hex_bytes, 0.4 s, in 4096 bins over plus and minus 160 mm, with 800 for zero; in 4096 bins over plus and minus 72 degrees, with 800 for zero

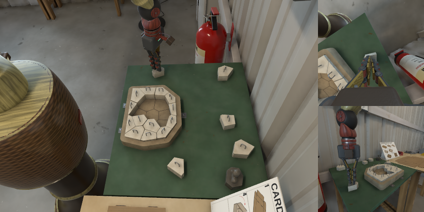R -76 728 772, 0 100 1, 51 -1 86, 3. Base. Camera 780, -7 80 60, 100 9 0

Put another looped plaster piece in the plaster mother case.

78B7656F58037FF872FFF800800800
